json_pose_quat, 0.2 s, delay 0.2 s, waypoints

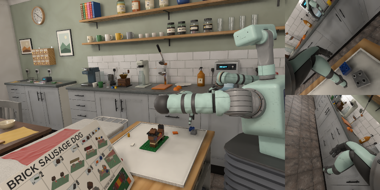R 488 -324 996, 3 1 -100, 90 -43 2, 40, tips 13 13 104, 20 66 105, 5 66 105. L 459 -21 923, 0 0 -100, -41 91 0, 81, tips 13 10 103, 18 -89 104, 3 -90 105. Base. Camera -249 1011 1385, 73 -65 -22, -67 -74 -6
{"right": {"position": [0.488, -0.324, 0.996], "rotation": [0.006, 0.845, 0.534, 0.014], "gripper": 0.040, "thumb": [0.013, 0.013, 0.104], "index": [0.020, 0.066, 0.105], "middle": [0.005, 0.066, 0.105]}, "left": {"position": [0.459, -0.021, 0.923], "rotation": [0.001, -0.208, 0.978, 0.001], "gripper": 0.081, "thumb": [0.013, 0.010, 0.103], "index": [0.018, -0.089, 0.104], "middle": [0.003, -0.090, 0.105]}, "base": [0.000, 0.000, 0.000]}

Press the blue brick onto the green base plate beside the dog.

{"right": {"rotation": [0.003, 0.845, 0.534, 0.011], "gripper": 0.042, "thumb": [0.012, 0.013, 0.104]}, "left": {"position": [0.459, -0.021, 0.919], "rotation": [0.001, -0.207, 0.978, 0.000], "index": [0.019, -0.089, 0.104]}, "base": [0.000, 0.000, -0.002]}
